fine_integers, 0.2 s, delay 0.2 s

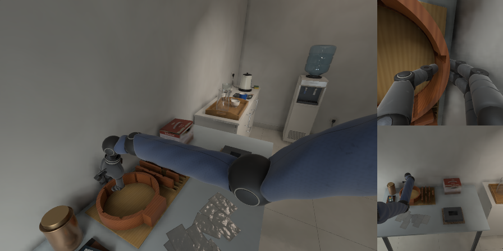R 937 -679 47, 28 -11 -95, 89 -33 30, 14, tips 0 -16 177, 15 21 178, -15 21 178. Base. Camera 509 -146 657, 11 -89 -45, -99 -12 0
93664,-67922,4733,23618,16387,2515,1404,0,-1566,17652,1517,2100,17813,-1517,2075,17811,0,0,0

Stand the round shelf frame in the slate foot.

93962,-67953,4506,23915,16587,2227,0,0,39,17002,1517,813,17410,-1517,789,17410,-9,1,-2
